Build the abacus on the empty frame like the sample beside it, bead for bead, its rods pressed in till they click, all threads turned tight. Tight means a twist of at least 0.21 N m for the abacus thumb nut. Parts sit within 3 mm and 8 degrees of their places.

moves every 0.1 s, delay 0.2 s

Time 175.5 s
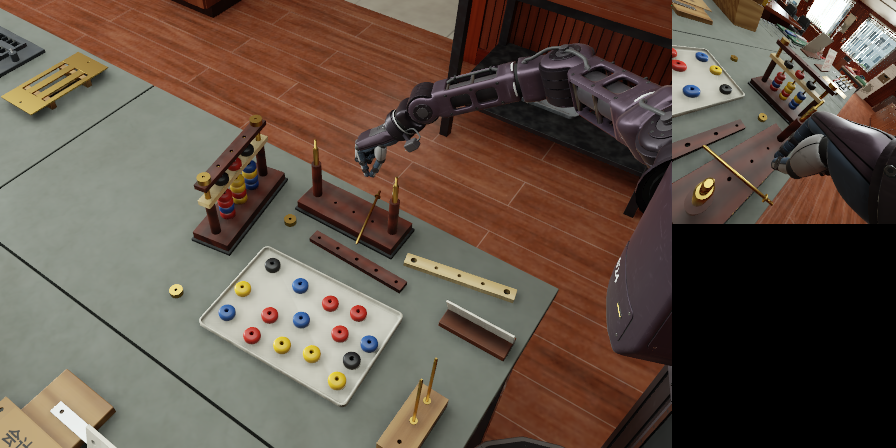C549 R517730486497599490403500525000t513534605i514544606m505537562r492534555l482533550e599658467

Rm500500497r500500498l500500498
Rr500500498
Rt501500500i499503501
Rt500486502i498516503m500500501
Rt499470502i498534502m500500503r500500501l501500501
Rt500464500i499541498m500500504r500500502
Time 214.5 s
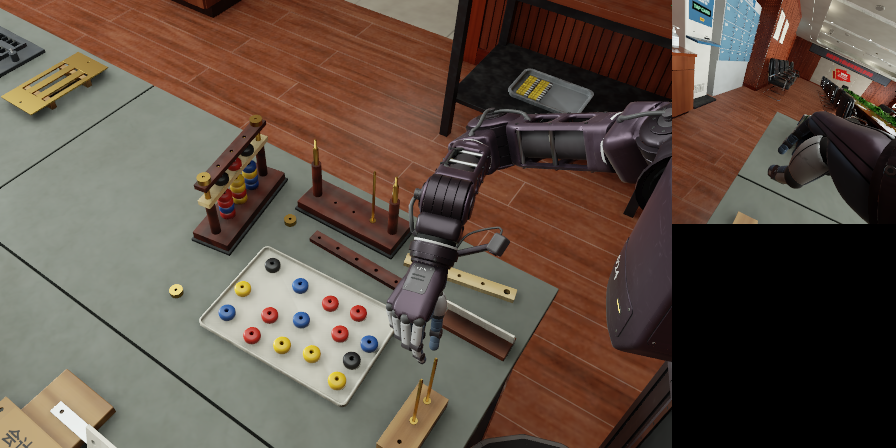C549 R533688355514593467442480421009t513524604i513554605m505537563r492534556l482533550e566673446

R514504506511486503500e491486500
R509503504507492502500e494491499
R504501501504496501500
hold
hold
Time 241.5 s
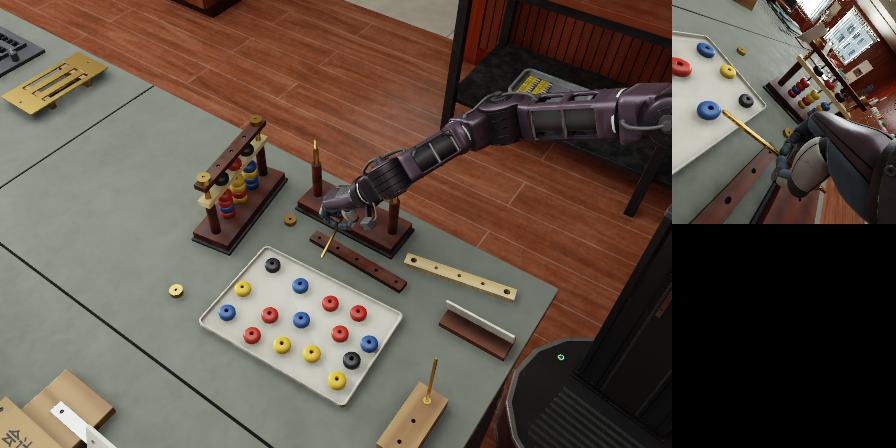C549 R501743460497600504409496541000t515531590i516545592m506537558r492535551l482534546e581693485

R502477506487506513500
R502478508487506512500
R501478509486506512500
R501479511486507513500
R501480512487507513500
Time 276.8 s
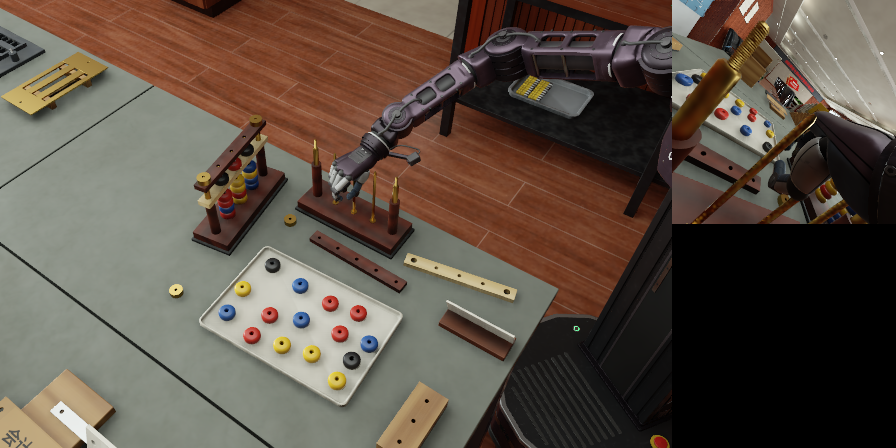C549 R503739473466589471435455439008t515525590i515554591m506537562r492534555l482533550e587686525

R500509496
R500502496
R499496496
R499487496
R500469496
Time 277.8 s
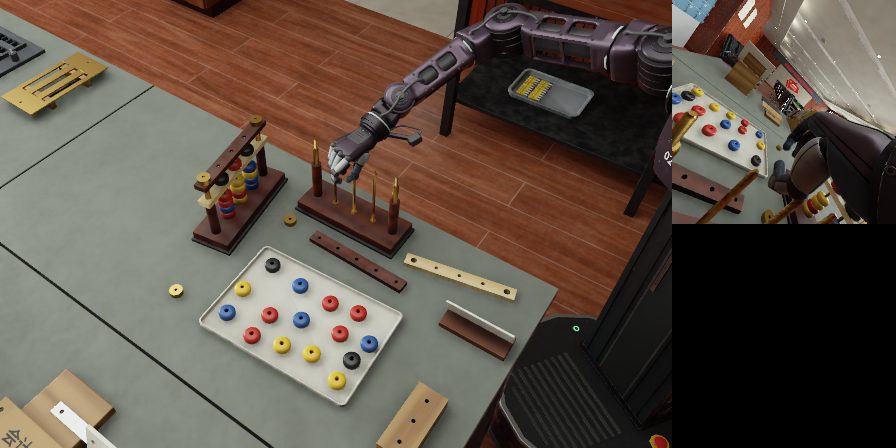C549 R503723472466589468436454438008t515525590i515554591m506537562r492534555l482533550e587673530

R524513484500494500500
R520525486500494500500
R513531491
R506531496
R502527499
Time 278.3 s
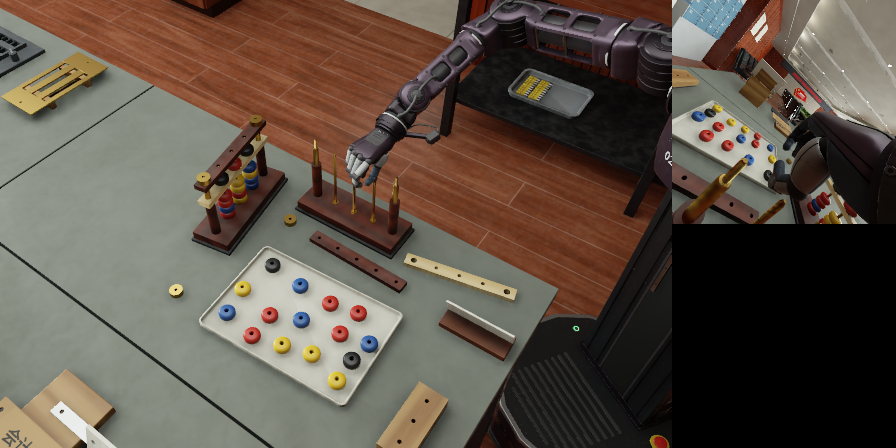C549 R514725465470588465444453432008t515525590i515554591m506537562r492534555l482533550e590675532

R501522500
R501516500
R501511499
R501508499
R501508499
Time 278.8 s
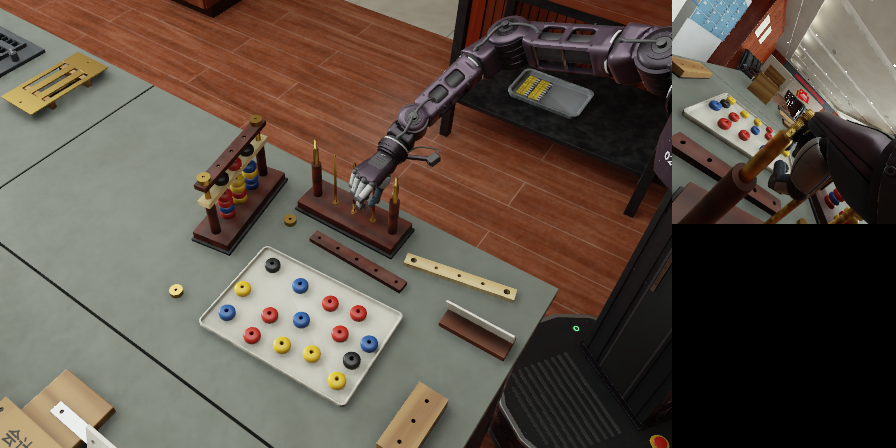C549 R515737465470588464444453432008t515525590i515554591m506537562r492534555l482533550e591683530

R501510499
R500512499
R500515498
R500517497
hold
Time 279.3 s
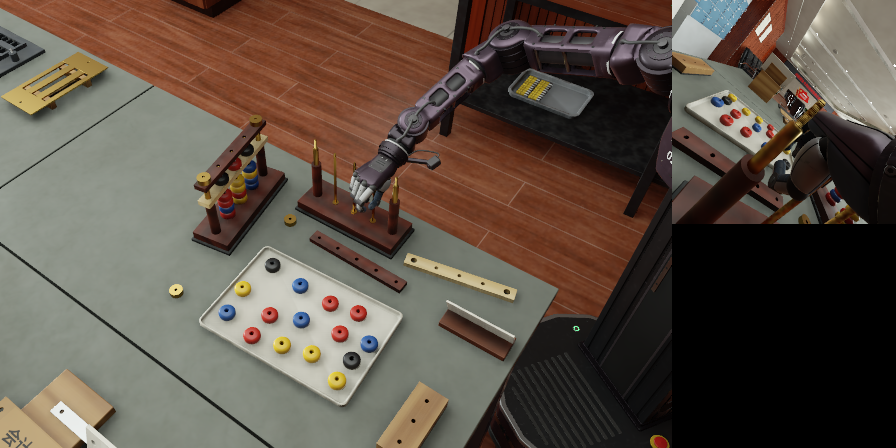C549 R515739465469589466444454432008t515525590i515554591m506537562r492534555l482533550e591685529

R500516497
R500516496
hold
R501515496
R501509496
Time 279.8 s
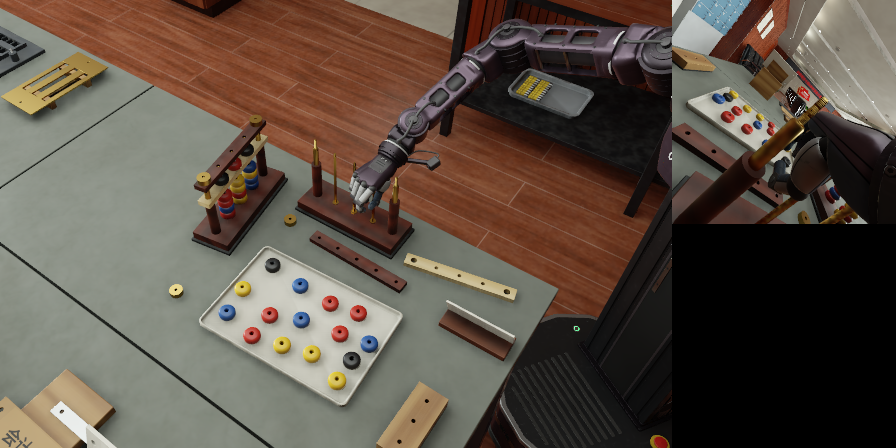C549 R515739465469589468443455431008t515525590i515554591m506537562r492534555l482533550e590684529

R501503496
R500496495
R499487495
R500469496
R502453496e501472511
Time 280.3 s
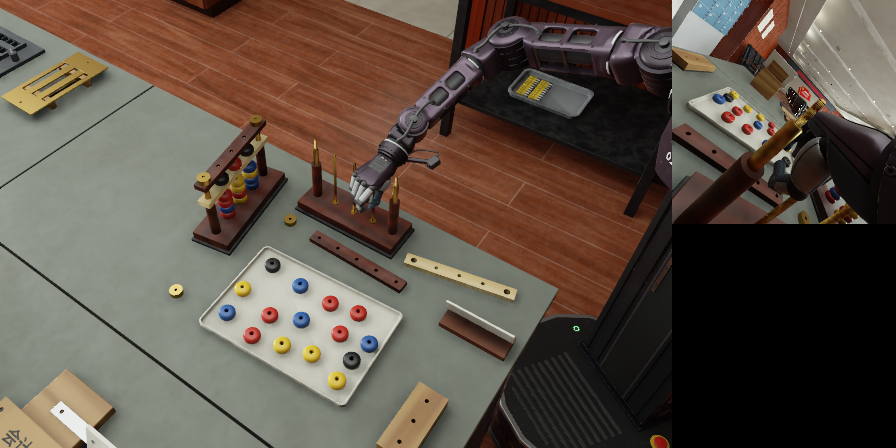C549 R515738465470590467443456431008t515525590i515554591m506537562r492534555l482533550e590683530

R502448498e500467510
R502452499
R501460499
R501470499
R501483499
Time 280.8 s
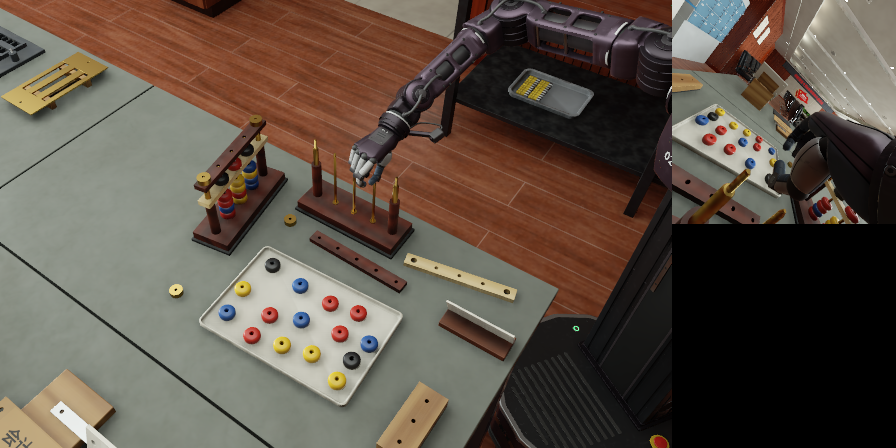C549 R514718465469588465444453432008t515525590i515554591m506537562r492534555l482533550e590669534

hold
hold
R501499499
hold
hold
Rt500498504i500503505m499500504
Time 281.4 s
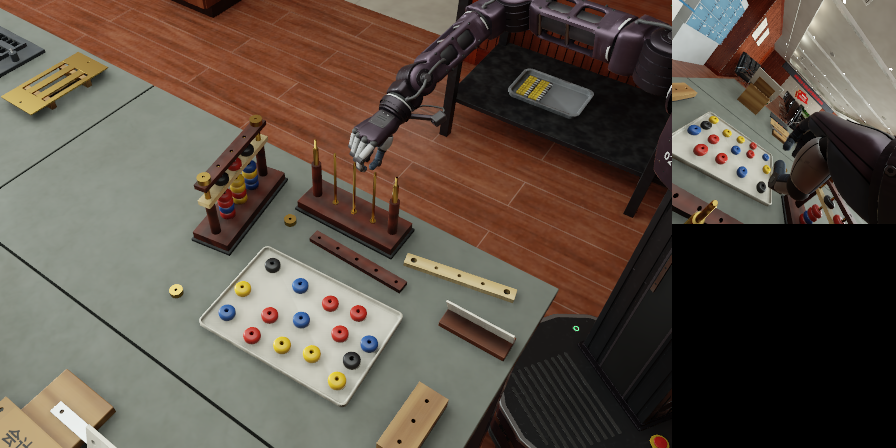C549 R514710465470588464444453432008t515525590i515554591m506537562r492534555l482533550e590663535

Rt500488511i500514512m499503519
Rt499475514i501525513m498523536
Rt500471509i503529507m500543537
Rt499476502i504518502m500545523
Rt498487499i505509499m502534507
Ri503503499
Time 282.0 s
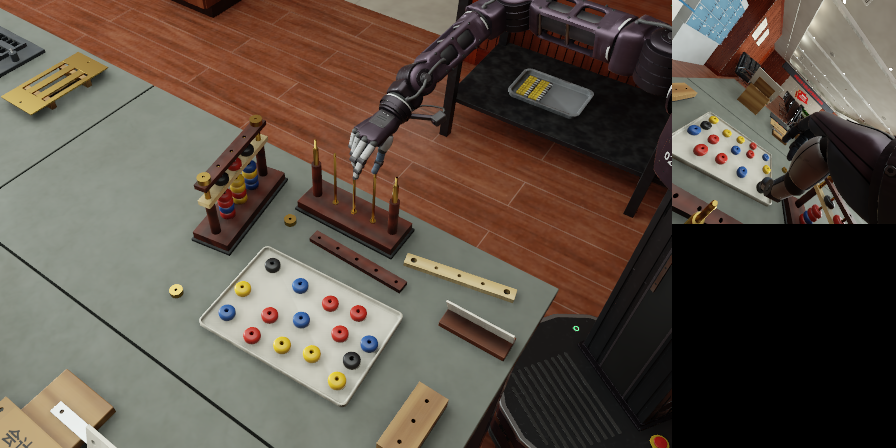C549 R514710465470588464444453432064t514498605i516584605m504565603r492534555l482533550e590663535

hold
hold
hold
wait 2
R502488498t500507501i500497500m500495500
R502479498t500516501i500489500m500488500
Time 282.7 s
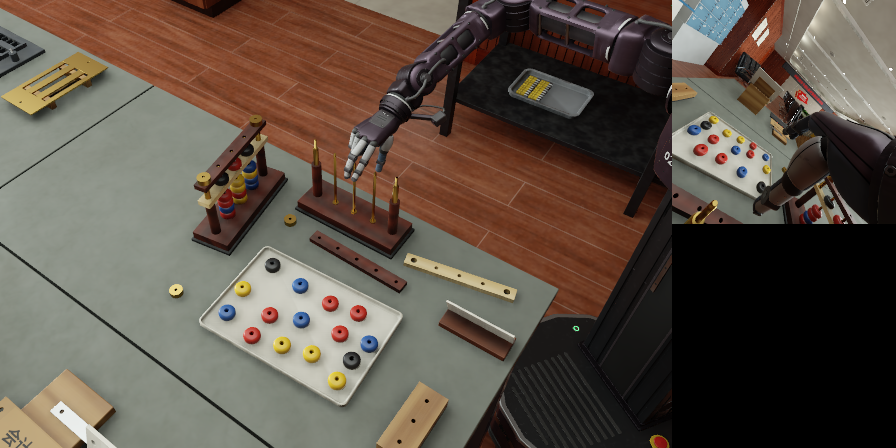C549 R514710465470588464444453432081t513490603i519587605m505589605r492534555l482533550e590663535

R501483499t500515501m500488500
Rt500512500m500488500
R501499499t500511500i501492499m500488500
Rt500507500i501489500m500488500
Rt500506500i500495500m500495500
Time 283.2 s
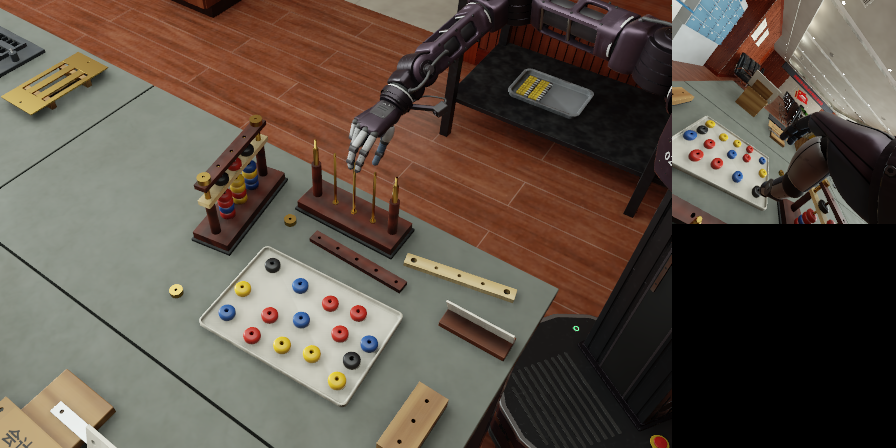C549 R514704465470588464444453432058t513505604i519575605m505576605r492534555l482533550e591660535

Ri500495500m500496500
Rt500504500i500499500r500500499
Rt500501500r501500500 B502507495
Rt500504500i500497500m500497500r500500499l501500499 B507518485
Rt500499500i500499500m500499500r500500501l501500501 B512531474
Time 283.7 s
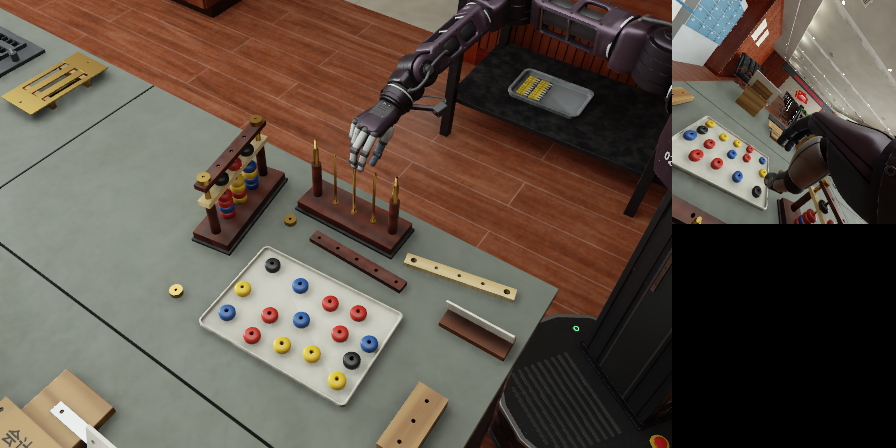C549 R514704465470588464444453432038t513515605i520566605m505565605r492534555l482533550e591660535

Rm500501500 B516542465
Rm500501500l500500501 B519551459
B521556454
B522557453
B522555453
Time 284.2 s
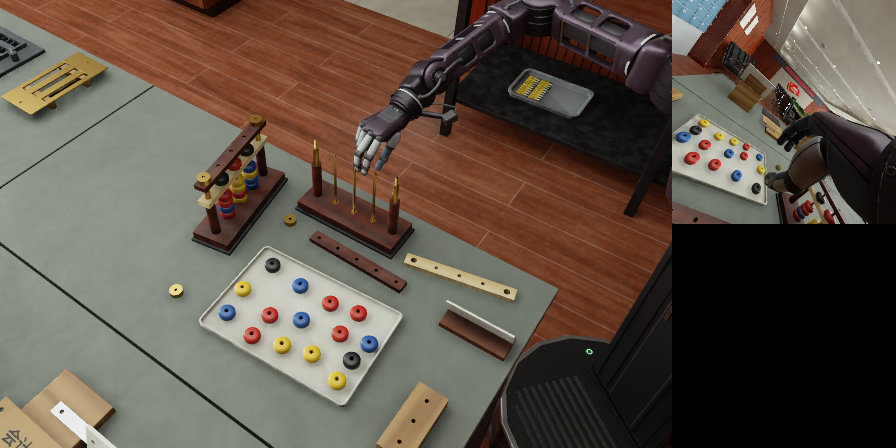C549 R517704461466588468436453439038t512514605i520565605m505565605r492534556l482533550e600660524

B520551456
B517544463
B513536471
B509524480
B504511490
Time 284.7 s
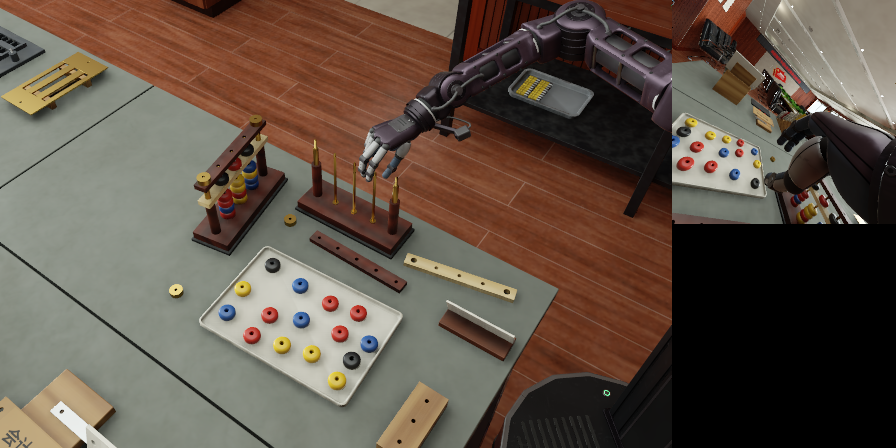C549 R519704456461588475426453451038t512514605i520565605m505565605r492534556l482533550e613660503

B504506494
B511511489
B521521478
B530531468
B537538461
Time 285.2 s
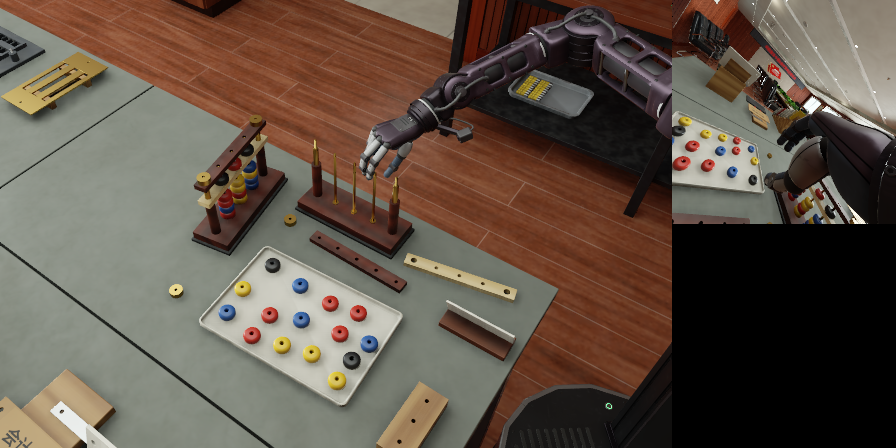C549 R519704458459588476425453454038t512514605i520565605m505565605r492534556l482533550e614660499

B542543456
B544545453
B543544454
B540541457
B536536461
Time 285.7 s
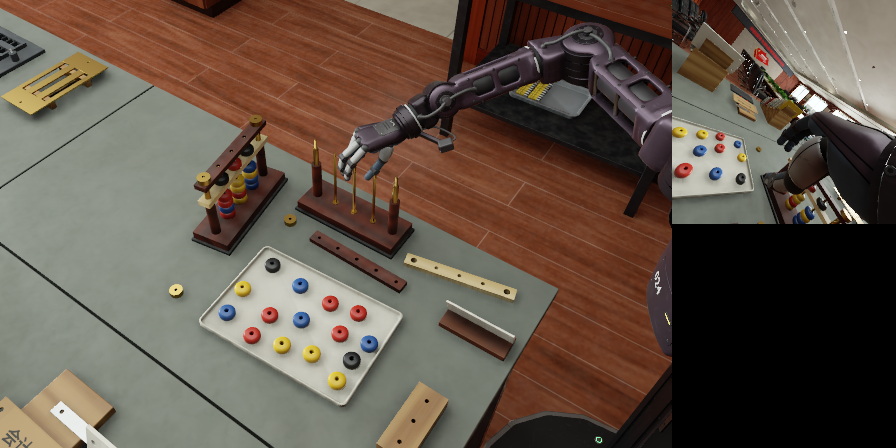C549 R509704457456588483418453466038t512514605i520565605m505565605r492534556l482533550e611660485

B529529469
B520521478
B510511488
hold
hold
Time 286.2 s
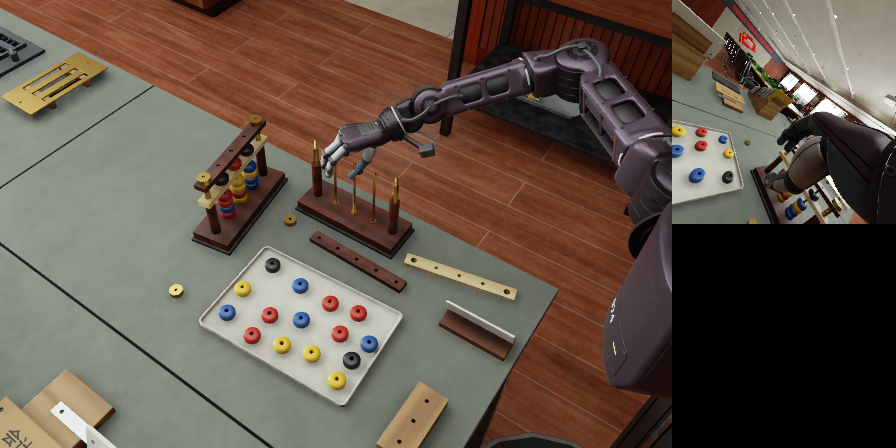C549 R502704459455589488415454476038t512514605i520565605m505565605r492534556l482533550e606660474

hold
hold
hold
hold
hold
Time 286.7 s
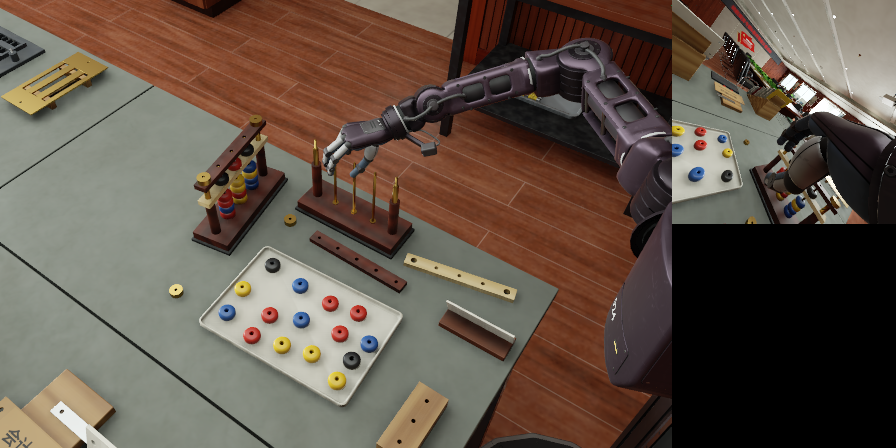C549 R503704459455588488415453476038t512514605i520565605m505565605r492534556l482533550e606660474

hold
R499499497
R493497490500499503500
R482495479499498508500
R471494466499498512500
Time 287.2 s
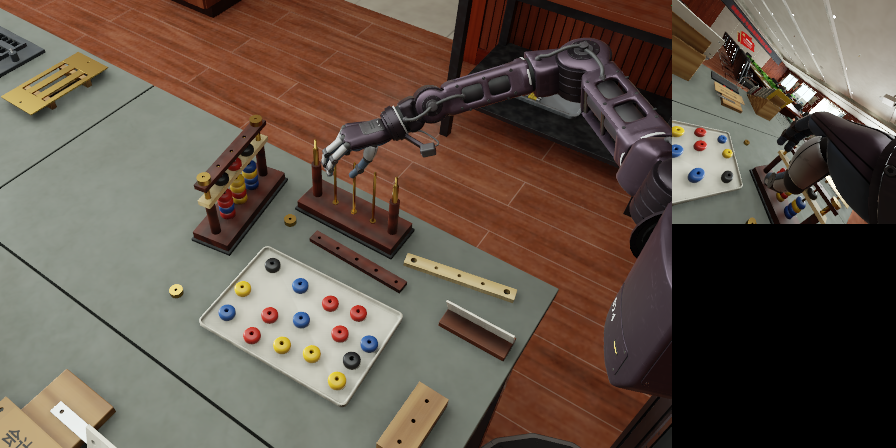C549 R502704458453588488416452476038t512514605i520565605m505565605r492534556l482533550e605660473

R463494454498499515500
R458498446497502516500e460522486
R458507442496508513500e459533481
R465522443496514506500e459540475
R476538443496517498500e461544469
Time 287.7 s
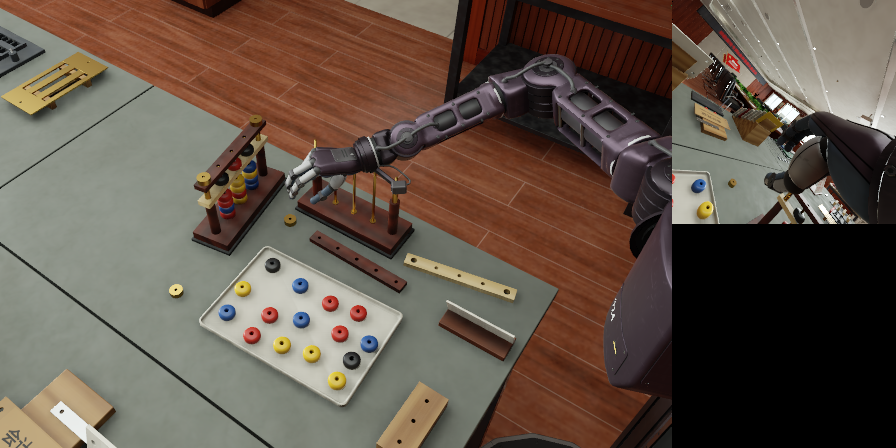C549 R484702438435575485428434479038t512514605i520565605m505565605r492534556l482533550e592665470

R490555443498518487500e467549464
R507568440500515476500e473552459
R525573437502509468500e481550458
R539568437503503465500e489545459
R545556442503497466500e494538463
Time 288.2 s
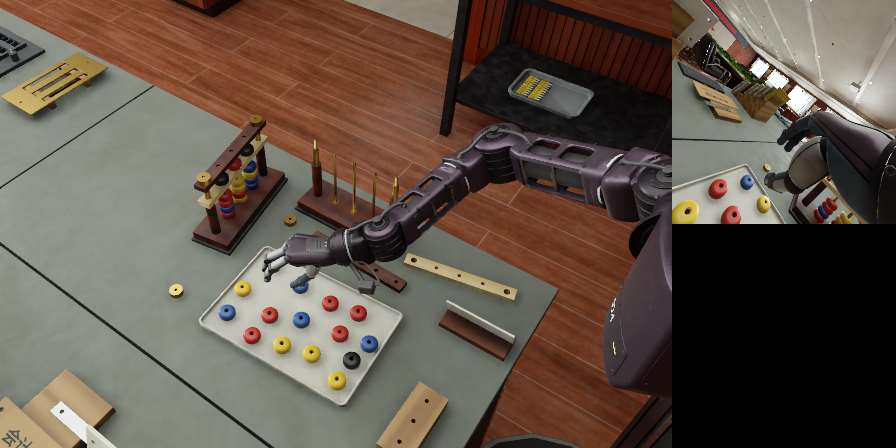C549 R478728409450587499413450502038t512514605i520565605m505565605r492534556l482533550e573689453

R544541451501494471500e498529469
R535526464500493479500e500520478
R521513479500495488500e500510487
R509505491500498495500
hold
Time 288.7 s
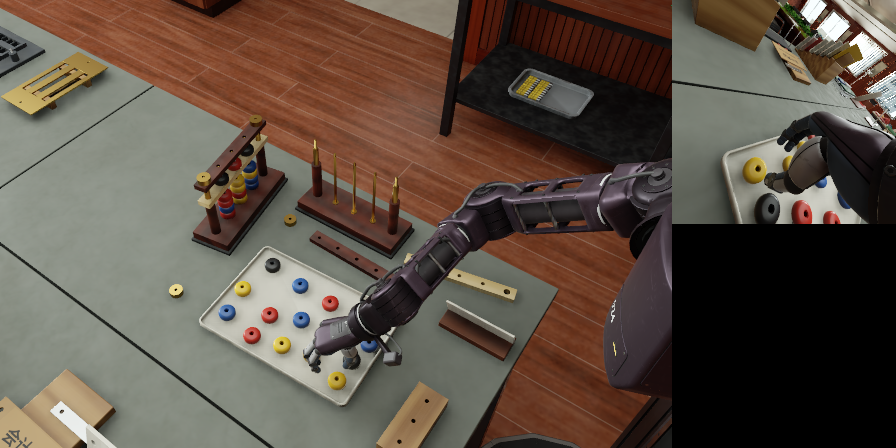C549 R499752384498600500400498495038t512514605i520565605m505564605r492534556l482533550e570707436

hold
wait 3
R500500500
hold
hold
R501501499
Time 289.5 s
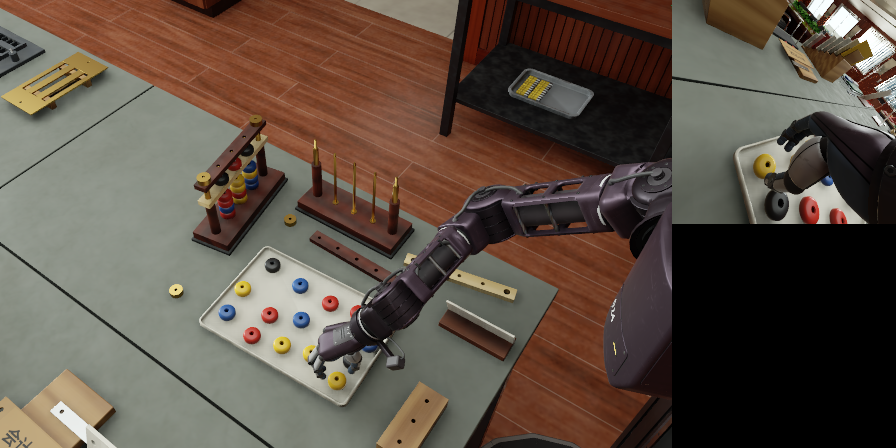C549 R500753383500600500400500494038t512514605i520565605m505564605r492534556l482533550e570708434

R501509498
R500518498t500505500i500495500m500495500
R500521498
R501519499t500505500i500495500m500495500
R501511499i500499500m500499500r500500499
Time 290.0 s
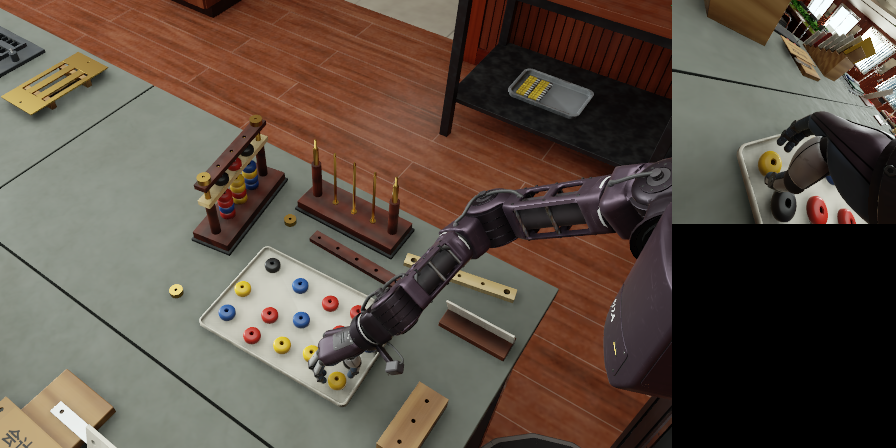C549 R500758383500600500400500494034t513516605i520562605m505562605r492534556l482533550e571709433

Rt501507499i499497499m500497499r500500498l500500499
Rt501510498i499495499m500496499r500500497l500500498
Rt501511498i499494499m500495499
Rt501511498i499493499m500494499r500500498l501500498
Rt501512497m500494498r500500498l501501498
R500499499t501514497i499492499m500493498r500500498
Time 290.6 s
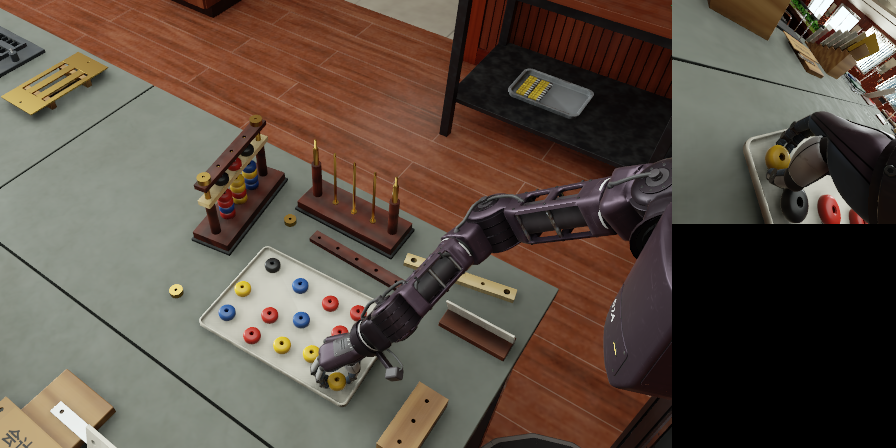C549 R500762383500600500400500494027t513520604i520560605m505559605r492534553l482533548e572711432

R500494499r500500498l500500498
R500488501t501512497m500494498r500500498l500500498
R502480514t500510498i500494499m500495499r500500498
R503475529t500508499i500496499m500497499r500500498l500500498
R504473540t500506499r500501499l500501499
R504473546500501500500t501505499i500497499m500498499
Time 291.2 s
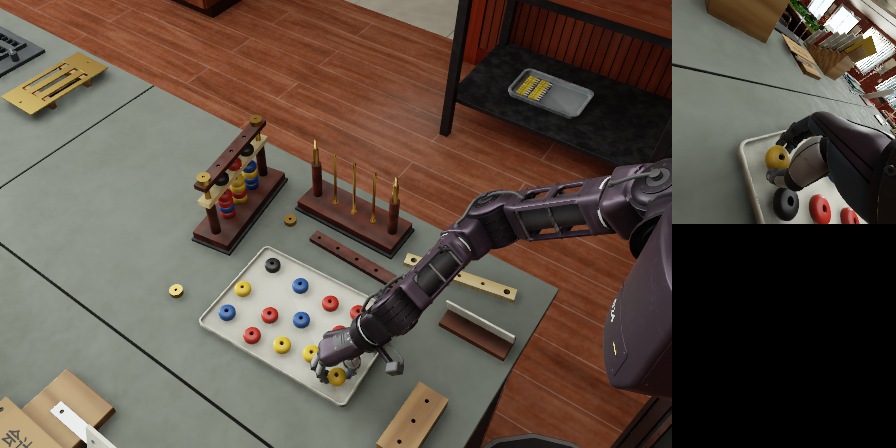C549 R500757385500600500400500494027t513519605i520559606m505558605r492534550l482533545e572709435

R504473549t501504499i500498499r500501501l500500501e515476535
R504475549m500499499r500500502l500500502
R505476550500501499500t501507499i499497500m500498500
R505476551t501512498i499494499m500495499r499500500
R505476551501501500500t501516496i499492498m500493498r499501498l500500499
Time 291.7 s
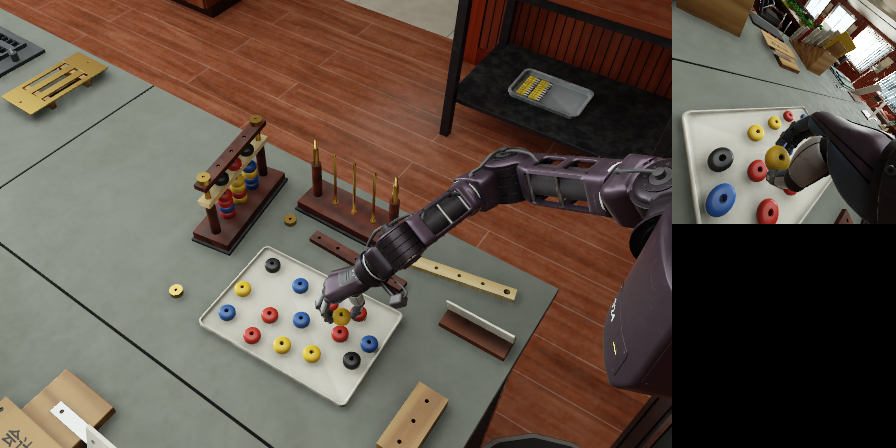C549 R503742412500600500400500496028t512518605i521560605m505559605r492535550l482534545e582696455

R504477550501501500500t501514497i499492498
R504478550500501500500t501511497i499494498m500495498r500501498l500501498
R504478551500501500500t501510498i499495499r500501498
R505478552t501509498m500496499l500501498
R505479551501501500500t501511498i499494499
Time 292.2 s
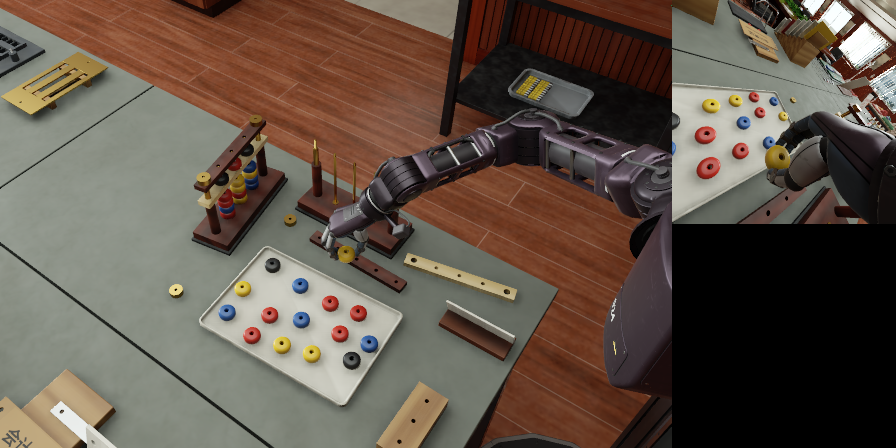C549 R505732436500600500400500497027t512520604i520559605m505558605r491535549l482534545e590687464

R505479552m500495499
R505480551500502500500e509482508
R505481552e506485506
R504483550
R504489542t501509498i499495499m500496498
